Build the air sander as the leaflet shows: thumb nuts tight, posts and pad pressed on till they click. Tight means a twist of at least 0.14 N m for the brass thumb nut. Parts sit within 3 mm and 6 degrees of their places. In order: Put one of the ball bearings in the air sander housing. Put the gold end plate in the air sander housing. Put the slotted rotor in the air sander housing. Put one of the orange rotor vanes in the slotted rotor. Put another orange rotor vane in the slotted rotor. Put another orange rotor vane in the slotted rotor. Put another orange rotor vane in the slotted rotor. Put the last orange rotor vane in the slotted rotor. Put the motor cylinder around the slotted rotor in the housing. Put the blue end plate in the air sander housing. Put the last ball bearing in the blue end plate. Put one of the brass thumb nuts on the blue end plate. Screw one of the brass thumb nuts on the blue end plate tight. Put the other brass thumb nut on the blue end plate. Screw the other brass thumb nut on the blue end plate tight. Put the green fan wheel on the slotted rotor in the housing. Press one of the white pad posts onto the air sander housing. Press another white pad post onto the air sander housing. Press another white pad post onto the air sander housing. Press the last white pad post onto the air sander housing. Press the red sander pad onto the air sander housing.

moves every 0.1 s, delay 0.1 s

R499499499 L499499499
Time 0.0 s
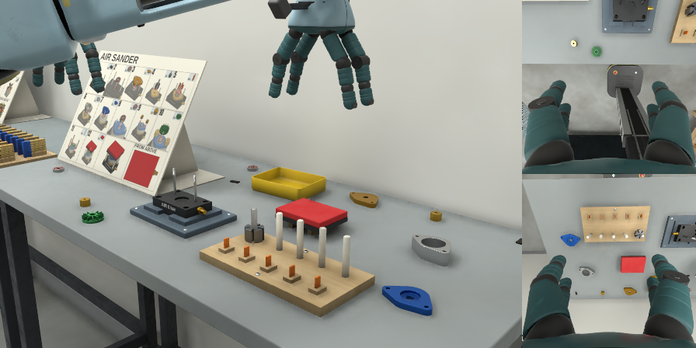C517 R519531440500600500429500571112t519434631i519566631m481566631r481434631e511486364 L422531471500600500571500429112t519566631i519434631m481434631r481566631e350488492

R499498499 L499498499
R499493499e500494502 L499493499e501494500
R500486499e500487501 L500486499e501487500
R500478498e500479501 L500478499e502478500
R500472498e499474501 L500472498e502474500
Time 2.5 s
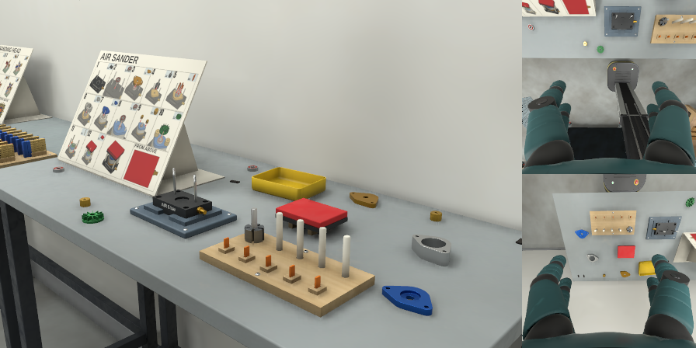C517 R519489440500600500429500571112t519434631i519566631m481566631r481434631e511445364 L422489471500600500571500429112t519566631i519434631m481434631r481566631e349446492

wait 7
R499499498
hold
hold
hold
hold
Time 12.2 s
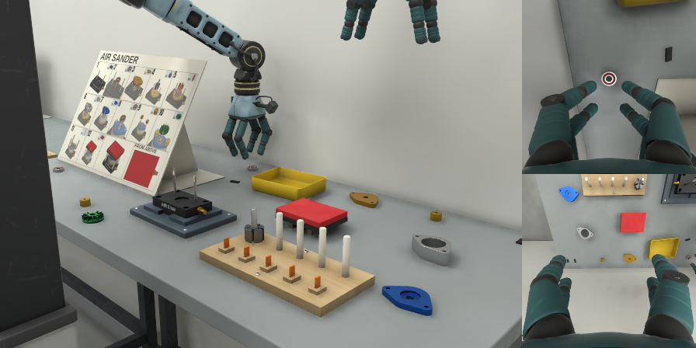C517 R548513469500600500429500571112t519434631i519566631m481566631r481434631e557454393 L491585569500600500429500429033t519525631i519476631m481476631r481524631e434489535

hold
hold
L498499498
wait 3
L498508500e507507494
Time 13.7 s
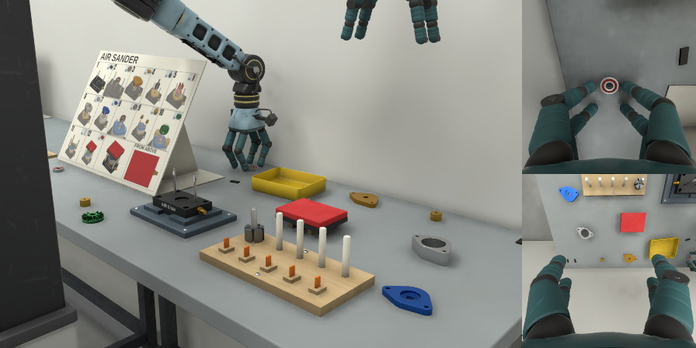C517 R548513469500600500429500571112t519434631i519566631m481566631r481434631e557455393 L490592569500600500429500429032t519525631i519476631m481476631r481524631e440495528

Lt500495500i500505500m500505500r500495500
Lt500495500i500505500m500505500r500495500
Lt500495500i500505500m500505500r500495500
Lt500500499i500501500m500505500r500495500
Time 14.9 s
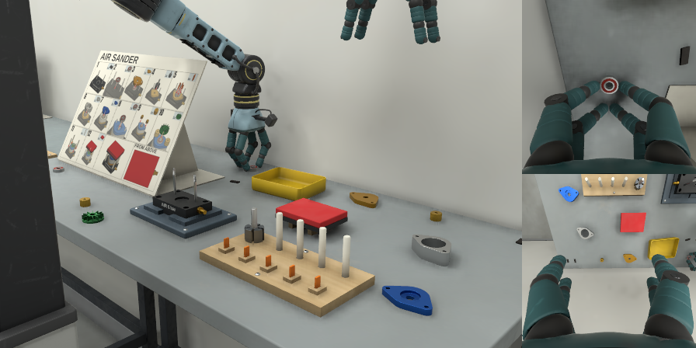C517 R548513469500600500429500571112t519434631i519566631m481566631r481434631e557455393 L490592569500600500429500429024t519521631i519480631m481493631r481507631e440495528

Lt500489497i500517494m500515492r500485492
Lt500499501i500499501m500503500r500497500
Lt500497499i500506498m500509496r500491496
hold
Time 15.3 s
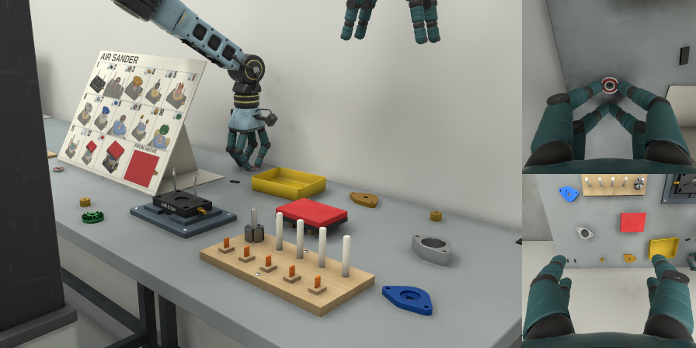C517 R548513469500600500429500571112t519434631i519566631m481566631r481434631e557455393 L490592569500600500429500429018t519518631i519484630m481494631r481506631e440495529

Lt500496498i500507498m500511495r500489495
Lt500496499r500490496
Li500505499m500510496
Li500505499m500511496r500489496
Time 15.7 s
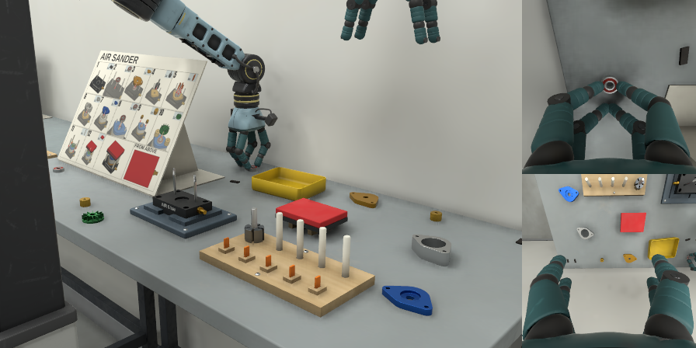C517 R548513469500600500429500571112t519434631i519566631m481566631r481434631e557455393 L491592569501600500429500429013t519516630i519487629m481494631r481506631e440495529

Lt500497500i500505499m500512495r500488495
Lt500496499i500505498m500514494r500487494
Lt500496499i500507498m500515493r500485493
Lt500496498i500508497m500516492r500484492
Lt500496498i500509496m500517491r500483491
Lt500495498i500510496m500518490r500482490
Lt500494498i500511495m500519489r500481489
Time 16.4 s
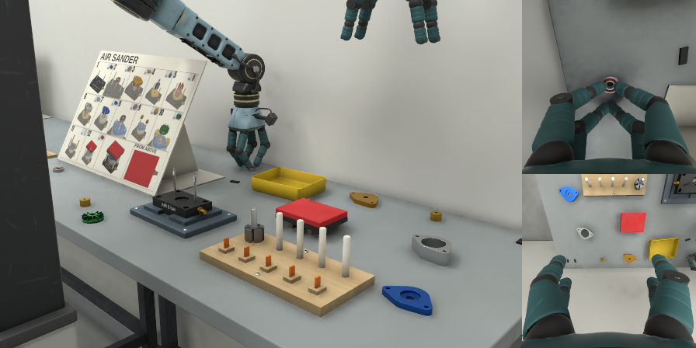C517 R548513469500600500429500571112t519434631i519566631m481566631r481434631e557455393 L491592569501600500429500429009t519514629i519489629m481495632r481505632e440495529

Lt500493498i500512495m500520489r500479489
Lt500492497i500514494m500521488r500478488
Lt500491497i500515493m500523487r500477487
hold
L497499498
L497493498
L498485498
L500472495500499500500
L501461489500498500500
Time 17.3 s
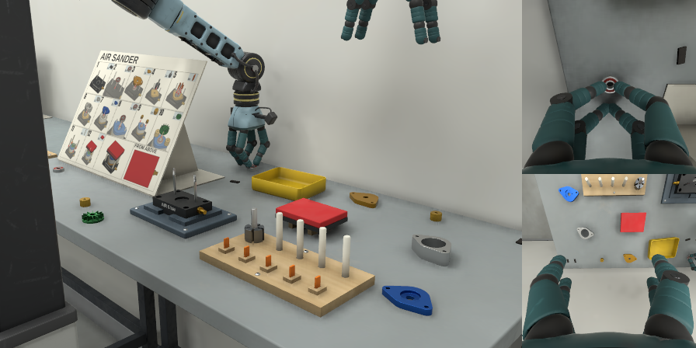C517 R548513469500600500429500571112t519434631i519566631m481566631r481434631e557455393 L491589569500600500429500429009t519514629i519489629m481495632r481505632e436491533

L503454477500494500500
L506451464499490500500
L509456451499485500500
L511462443499481501500
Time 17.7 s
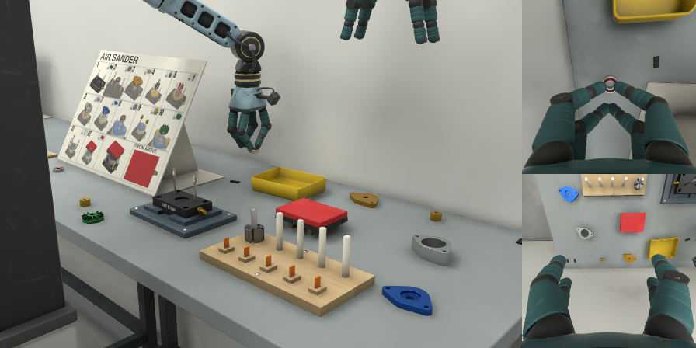C517 R548513469500600500429500571112t519434631i519566631m481566631r481434631e557455393 L492575562501600501435501424009t519514629i519489629m481495632r481505632e428480542

L508470437499478501500
L504475435499477501500
L494479434499476500500
L485482435499476500500
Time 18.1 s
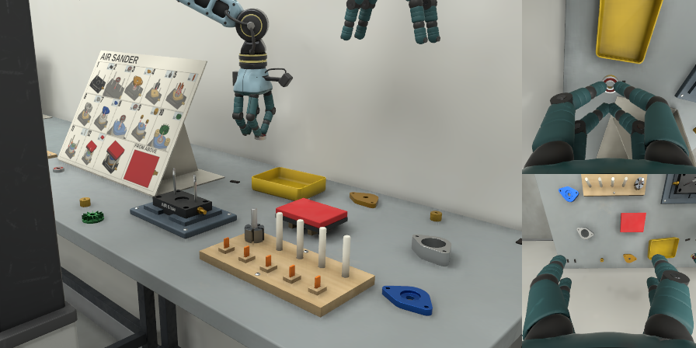C517 R548513469500600500429500571112t519434631i519566631m481566631r481434631e557455393 L495566542500600501454501411008t519514629i519489629m481495632r481505632e426475544

L474484437499476500500
L467487439499478501500
L460489442499480501500e485495505
L456491445500483501500e486496504
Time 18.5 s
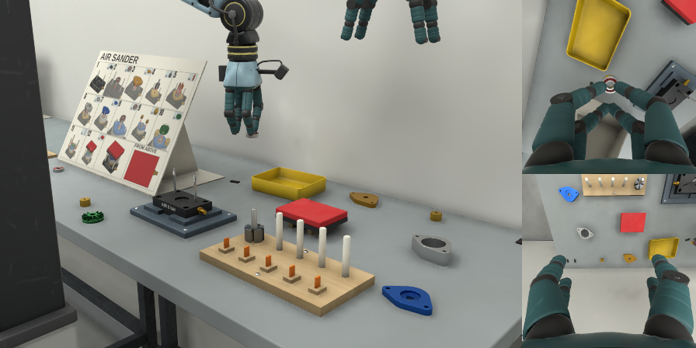C517 R548513469500600500429500571112t519434631i519566631m481566631r481434631e557455393 L487561522500600500479500402008t519514629i519489629m481495632r481505632e421473546

L452493447500488501500
L451496448
L450500449
L452506452
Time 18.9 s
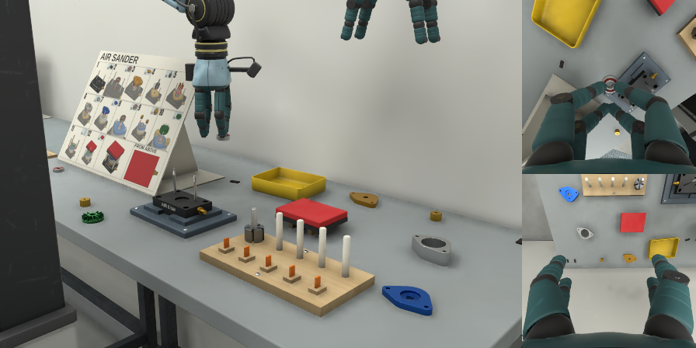C517 R548513469500600500429500571112t519434631i519566631m481566631r481434631e557455393 L473558505500600501491501400008t519514629i519489629m481495632r481505632e416473547

L458513458
L467521467
L478530478499500500500
L487537487
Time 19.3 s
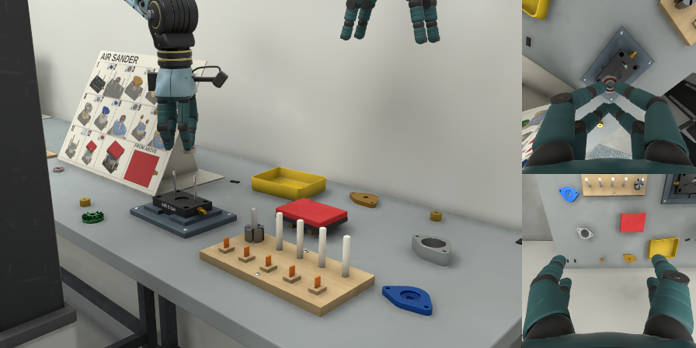C517 R548513469500600500429500571112t519434631i519566631m481566631r481434631e557455393 L460563492500600501492501400008t519514629i519489629m481495632r481505632e415479545

L494538494
L497534498
L498525499
L498517499
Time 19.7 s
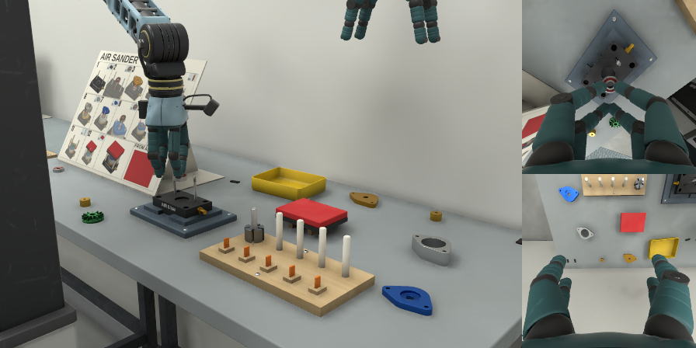C517 R548513469500600500429500571112t519434631i519566631m481566631r481434631e557455393 L458575489499600500492500400008t519514629i519489629m481495632r481505632e417485543

L498509499
hold
L500501500
hold
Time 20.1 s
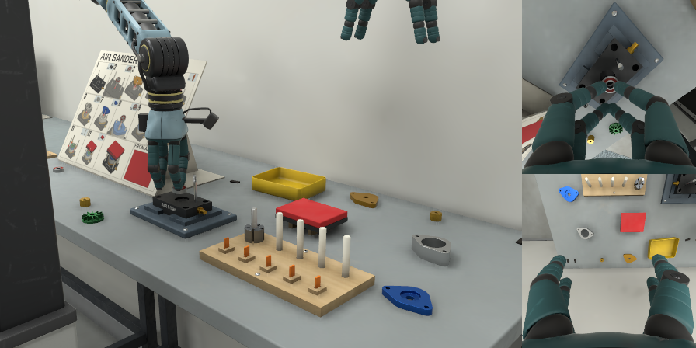C517 R548513469500600500429500571112t519434631i519566631m481566631r481434631e557455393 L457578489499600500492500400008t519514629i519489629m481495632r481505632e417487543

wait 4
L499500500
hold
hold
hold
L499500499
hold
hold
L499500500500500498500
L499501502499500496500
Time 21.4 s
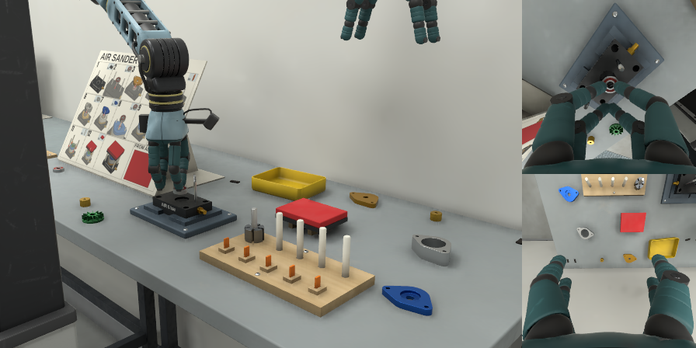C517 R548513469500600500429500571112t519434631i519566631m481566631r481434631e557455393 L458579489500600500492500400008t519514629i519489629m481495632r481505632e417487543

L499502503498500495500
L499503502499500496500
L499504501
L499505500
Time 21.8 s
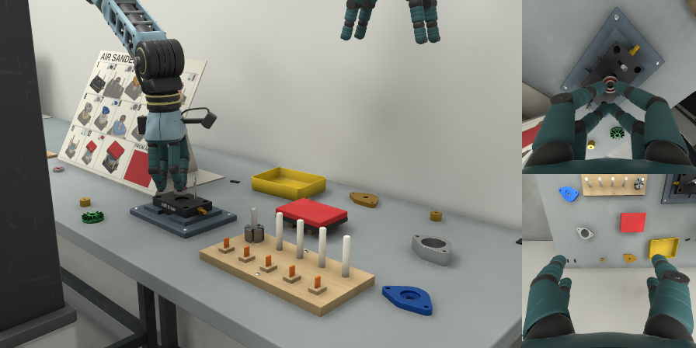C517 R548513469500600500429500571112t519434631i519566631m481566631r481434631e557455393 L458580490504600498492499400008t519514629i519489629m481495632r481505632e414487543

L499506500
L499507499
L499507499
L499507499
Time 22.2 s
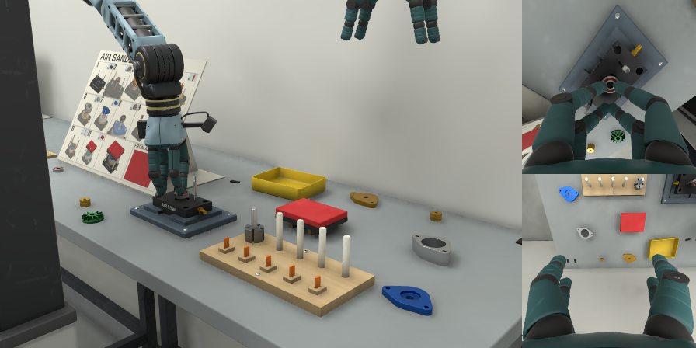C517 R548513469500600500429500571112t519434631i519566631m481566631r481434631e557455393 L458582490504600499492499400008t519514629i519489629m481495632r481505632e414488542

L499506500
L499504500
L499503500
L499499499
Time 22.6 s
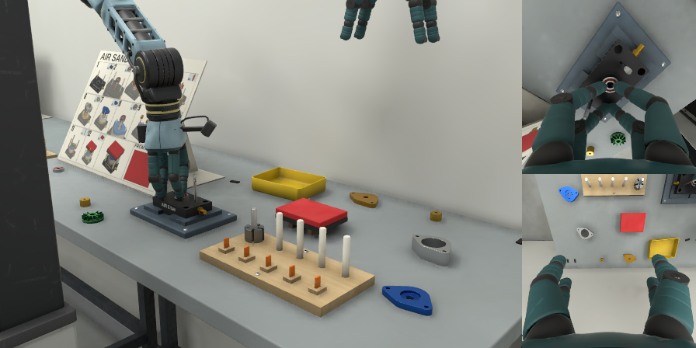C517 R548512469500600500429500571112t519434631i519566631m481566631r481434631e557455393 L458583490505600499492499400008t519514629i519489629m481495632r481505632e414488542

hold
hold
hold
hold
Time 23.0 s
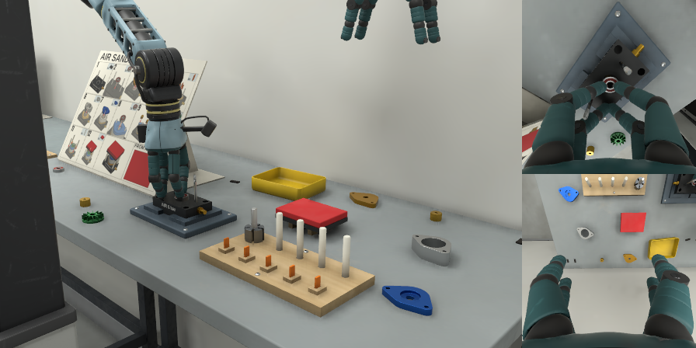C517 R548513469500600500429500571112t519434631i519566631m481566631r481434631e557455393 L458583490504600499492499400008t519514629i519489629m481495632r481505632e414488542

hold
L500500500
hold
hold
L499500500
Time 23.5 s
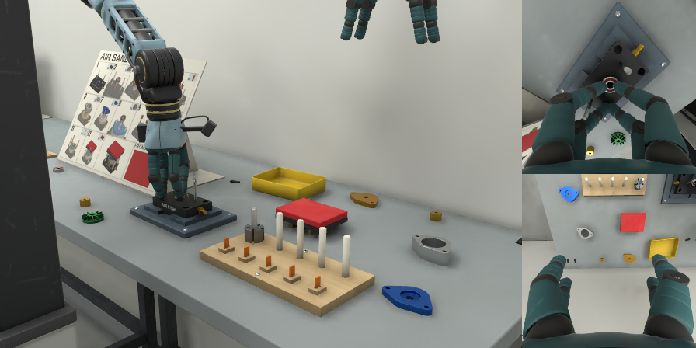C517 R548513469500600500429500571112t519434631i519566631m481566631r481434631e557455393 L458583490504600499492499400008t519514629i519489629m481495632r481505632e414488542

hold
L498500499
L499500498
hold
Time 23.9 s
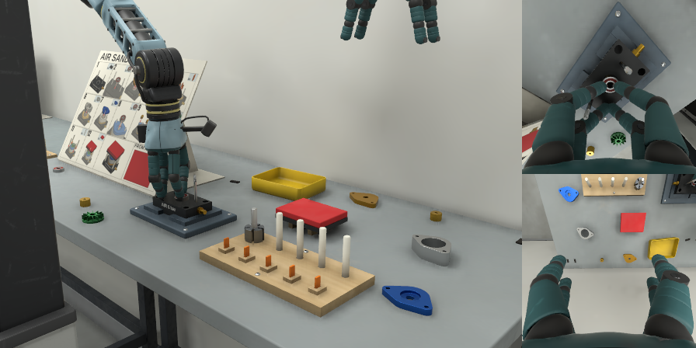C517 R548513469500600500429500571112t519434631i519566631m481566631r481434631e557455393 L458583490505600499492499400008t519514629i519489629m481495632r481505632e414488542

L500500499
L500500500
L500501501
L500501500
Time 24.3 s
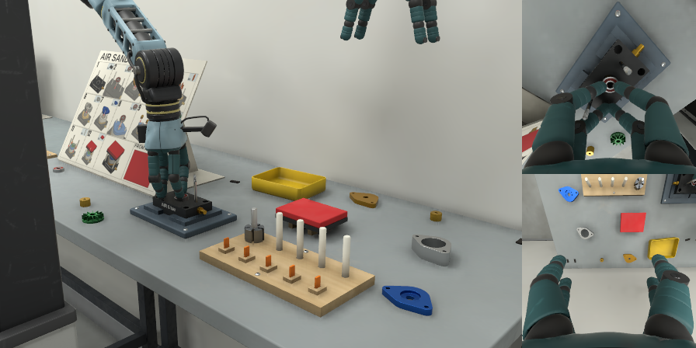C517 R548513469500600500429500571112t519434631i519566631m481566631r481434631e557455393 L458583490504600499492499400008t519514629i519489629m481495632r481505632e415489542

L500502500499500499500
hold
hold
L499500500500500500500
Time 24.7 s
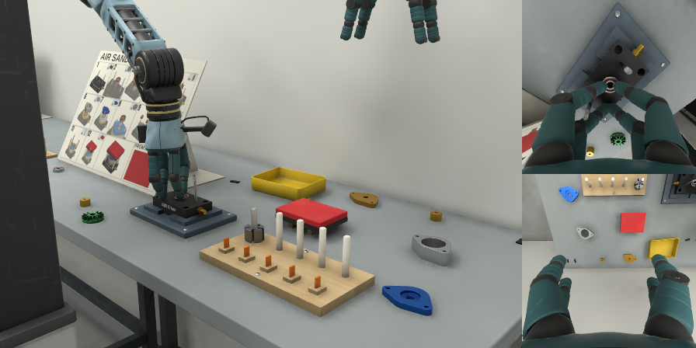C517 R548513469500600500429500571112t519434631i519566631m481566631r481434631e557455393 L458583490505600498492498400008t519514629i519489629m481495632r481505632e414488542

L500500500
hold
hold
hold
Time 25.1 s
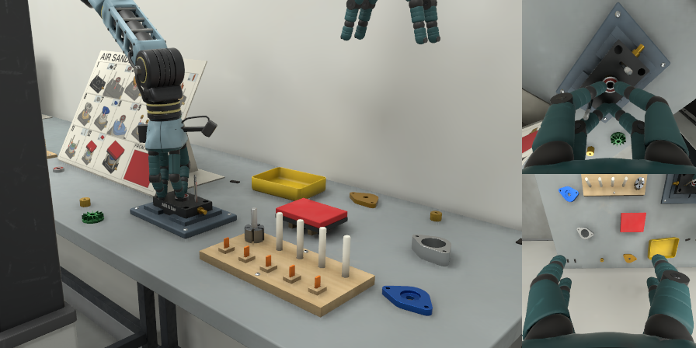C517 R548513469500600500429500571112t519434631i519566631m481566631r481434631e557455393 L458583490504600498492498400008t519514629i519489629m481495632r481505632e414488542

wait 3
L499501500
hold
L499501499
L500501499
L500501500
hold
hold
L499501500
hold
L499502500
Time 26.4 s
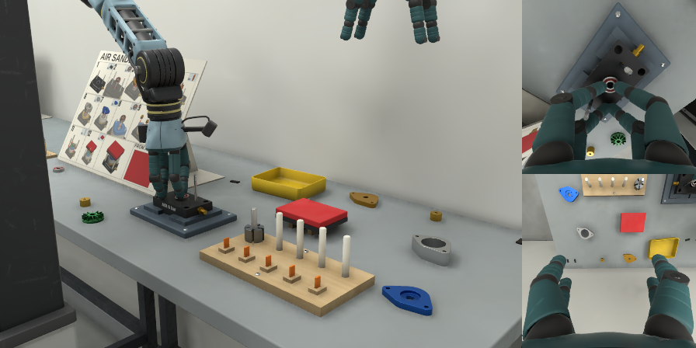C517 R548513469500600500429500571112t519434631i519566631m481566631r481434631e557455393 L458583490504600498492498400008t518514629i519489629m481495632r481505632e414488542

L499502500501500499500
hold
hold
hold
L499500500500500500500
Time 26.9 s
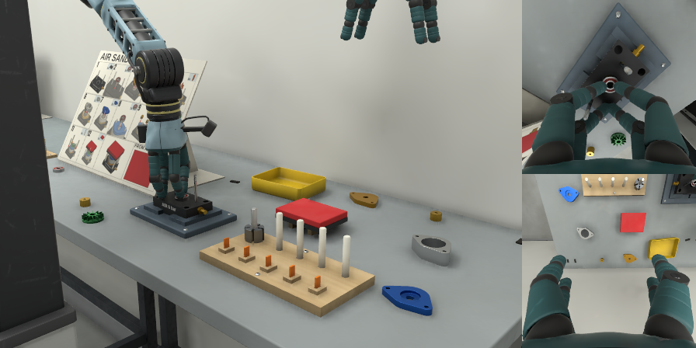C517 R548513469500600500429500571112t519434631i519566631m481566631r481434631e557455393 L458583490505600499492499400008t519514629i519489629m481495632r481505632e414488542

hold
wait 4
Lm500522487r500478487
Lt500490496i500515493m500522486r500478486
hold
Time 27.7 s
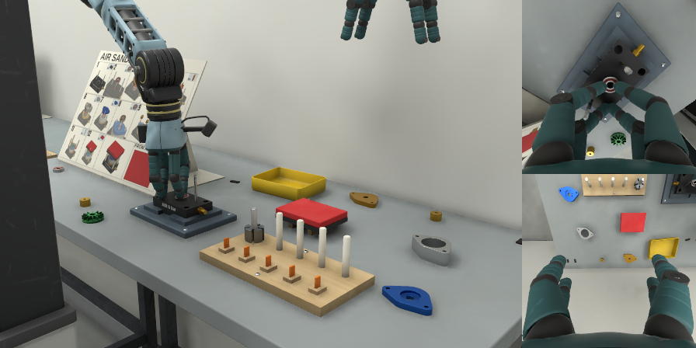C517 R548513469500600500429500571112t519434631i519566631m481566631r481434631e557455393 L458583490505600499492499400008t519514629i519489629m481495632r481505632e414488542

Lt500491496m500520487r500480487
Lt500495498i500507497m500508493r500491493
Lt500503501i500496501m500491499r500509499
Lt500507501i500490502m500481500r500519500
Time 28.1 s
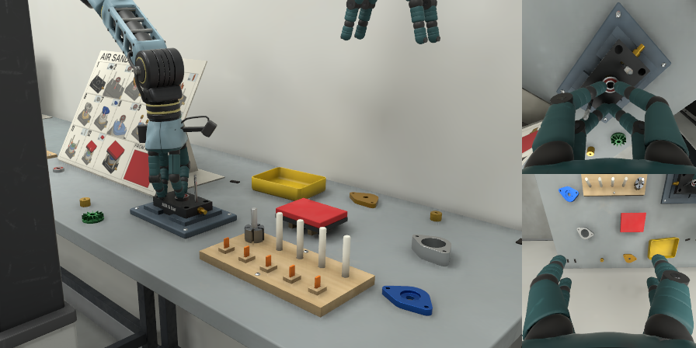C517 R548513469500600500429500571112t519434631i519566631m481566631r481434631e557455393 L458583491505600499491499400009t518514629i519489629m481494630r481506630e414489542

Lt500508501i500488502m500481501r500519501
L499499499t500505501i500492502m500487501r500513501
Lm500495501r500505501
hold
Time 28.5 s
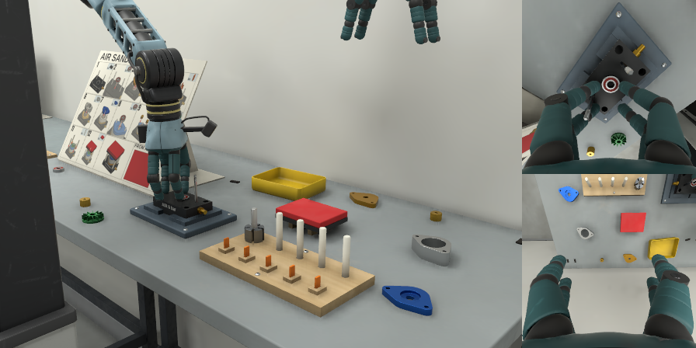C517 R548513469500600500429500571112t519434631i519566631m481566631r481434631e557455393 L458583491505600499492499400026t518521631i519479631m481477631r481523631e414488542

Lm500501500r500499500
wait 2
R496505504t500505500i500495500m500495500r500505500 L499495500m500501500r500499500
R492511510 L499488500t500501500i500499500
R487523519t500505500 L499475500
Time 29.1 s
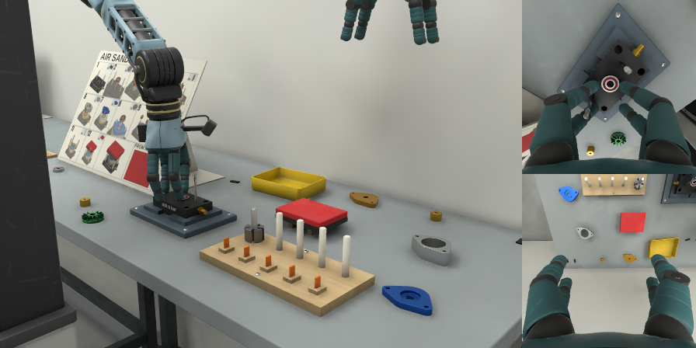C517 R547514470500600500429500571108t519438631i519562631m481562631r481438631e557455395 L458582490505600499492499400026t518521631i519479631m481477631r481523631e414488542

R485532527t500504500i500496500m500496500r500504500 L499464500
R487545536t500505500i500496500m500496500r500504500 L500456502
R492554544502499498500i500496500m500496500r500504500 L503451506
R499561549506495495500t500504500i500496500m500496500r500504500 L508446515
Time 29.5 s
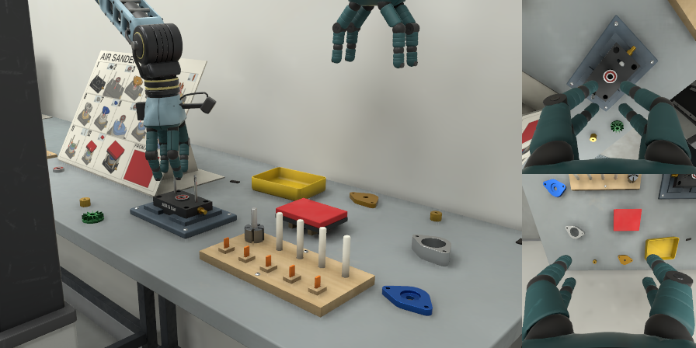C517 R544527481500600499429501570098t519444631i519558631m481558631r481442631e557460407 L458569491505600499492499400028t518522631i519478631m481478631r481522631e411481545

R505564551512490490500t500504500i500496500m500496500r500504500 L513441523
R511565551517486486500t500504500i500496500m500496500r500504500 L518436532
R515566550521484484500t500504500i500496500m500496500r500504500e488531527 L521434537
R516566547521484485500t500504500i500496500m500496500r500504500e486533524 L521432540501500502500
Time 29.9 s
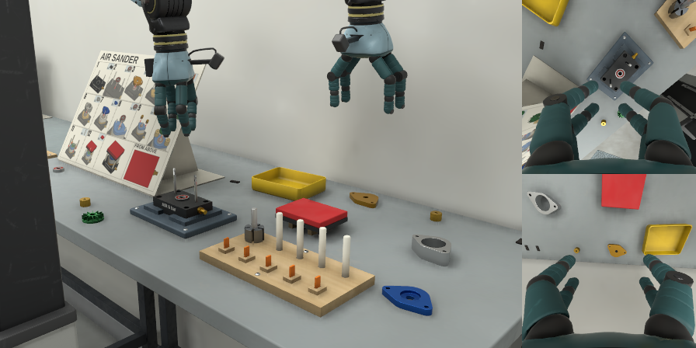C517 R547548498511599513421500561089t519448631i519553631m481553631r481447631e553470419 L463549501505600499492499400028t518522631i519478631m481478631r481522631e405469548

R515566543519485488500t500504500i500496500m500496500r500504500e483536523 L520431541501500503500
R513563534514490492500t500504500i500496500m500496500r500504500e480537524 L515430540501500504500
R510558526t500504500i500496500m500496500r500504500 L509432537501500504500
R506550516504498497500t500504500i500496500m500496500r500504500 L502437533
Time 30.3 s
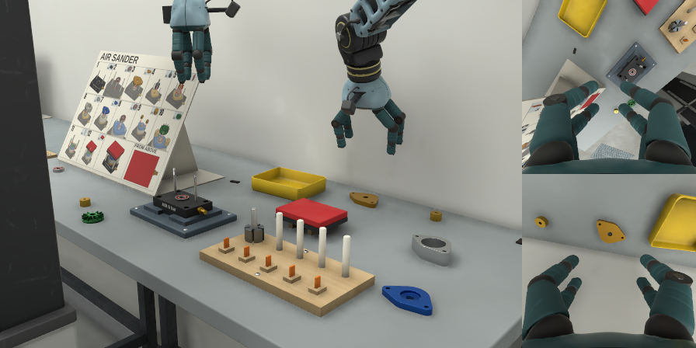C517 R552569511517594530414500551080t519453631i519549631m481549631r481451631e547481427 L469527514502600500492500400028t518522631i519478631m481478631r481522631e400458548

R503541508t500504500i500496500m500496500r500504500 L496445528
R501529503t500504500i500496500m500496500r500504500 L492458524e483483496
R501519500t500504500i500496500m500496500r500504500 L491471520500500501500e484490497
R500510499t500505500i500496500m500496500r500504500 L494489514e491496498
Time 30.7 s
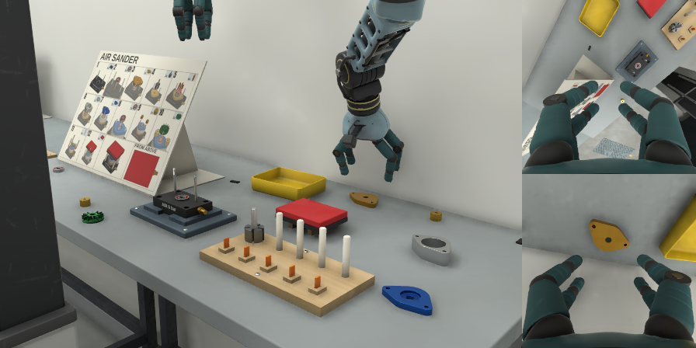C517 R553580514519593532413500550071t519458631i519545631m481545631r481455631e541488431 L467512523501600500492500400028t518522631i519478631m481478631r481522631e394453547

Rt500505500i500496500m500496500r500504500 L496502508
Rt500505500i500496500m500496500r500504500 L499507503
Rt500505500i500496500m500496500r500504500
Rt500505500i500496500m500496500r500504500 L499502499
